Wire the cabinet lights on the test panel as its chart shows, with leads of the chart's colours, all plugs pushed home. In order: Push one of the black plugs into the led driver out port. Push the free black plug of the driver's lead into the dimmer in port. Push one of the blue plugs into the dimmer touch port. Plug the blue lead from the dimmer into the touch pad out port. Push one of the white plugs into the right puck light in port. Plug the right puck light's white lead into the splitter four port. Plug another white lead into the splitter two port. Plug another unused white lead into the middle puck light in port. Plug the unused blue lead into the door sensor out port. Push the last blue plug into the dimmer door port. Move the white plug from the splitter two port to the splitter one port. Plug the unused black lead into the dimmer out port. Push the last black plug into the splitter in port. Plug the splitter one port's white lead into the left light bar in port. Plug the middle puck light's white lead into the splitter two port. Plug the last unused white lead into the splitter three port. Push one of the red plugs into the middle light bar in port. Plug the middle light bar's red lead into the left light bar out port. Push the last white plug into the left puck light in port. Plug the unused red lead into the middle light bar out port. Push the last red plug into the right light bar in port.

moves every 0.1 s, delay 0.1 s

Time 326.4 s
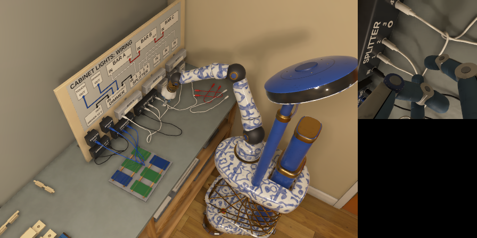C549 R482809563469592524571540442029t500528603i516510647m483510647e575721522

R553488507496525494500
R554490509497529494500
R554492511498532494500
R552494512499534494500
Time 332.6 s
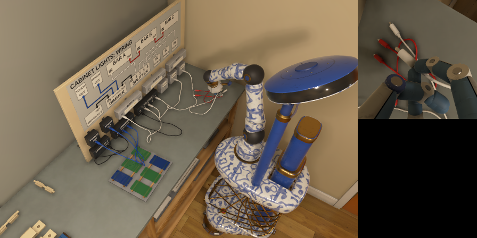C549 R560811583529587540460549422012t500528602i507500643m493499643e587712506

R463493483491471502500
R463495484492471503500
R463498485493471503500
R463500486495470504500
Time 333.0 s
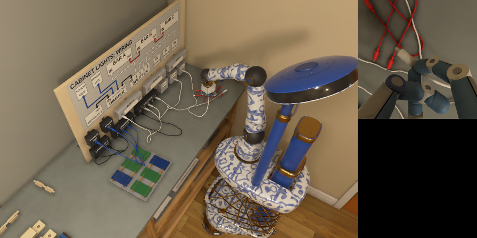C549 R546809577513592537490539408013t500528602i507500643m493499643e588711503

R463501486496470504500
R462502486498470504500
R460504487499470505500
R459506487500471505500
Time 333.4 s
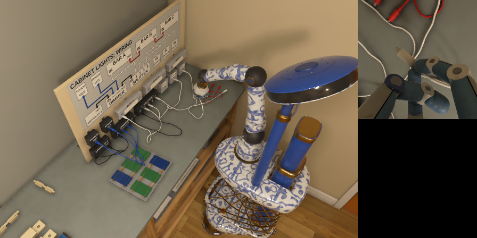C549 R527809570491594533533534412013t500528602i507500643m493499643e588711504

R457507488502472505500
R454509489503473505500e495508522
R453510491504474506500
R452512494504478505500
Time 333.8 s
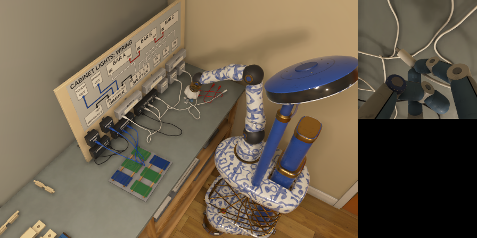C549 R511812566475592529559538429012t500528602i507500643m493499643e586713510

R450513496504482505500
R448515499503488504500
R447516504502493503500
R451517508
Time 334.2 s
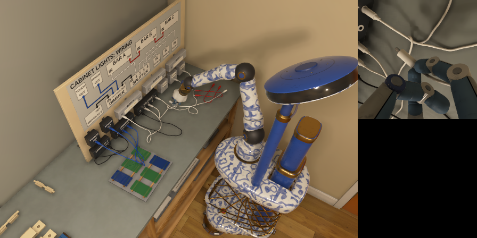C549 R487818564463589525574545450013t500528602i507500643m493499643e574723524

R458516511
R467513513
R475510512
R486506508
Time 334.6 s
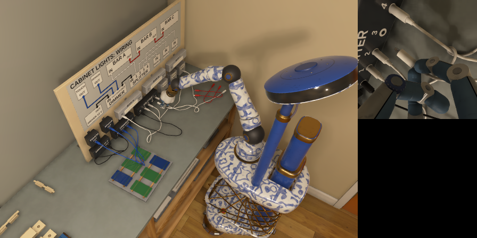C549 R472824569462589525574545451012t500528602i507501643m493499643e564731529

hold
hold
hold
hold
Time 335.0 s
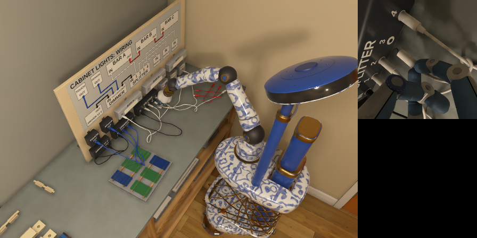C549 R468825571461589525574546451013t500528602i507500643m493499643e562733531

hold
hold
R498500504499498498500
R497501506498496496500
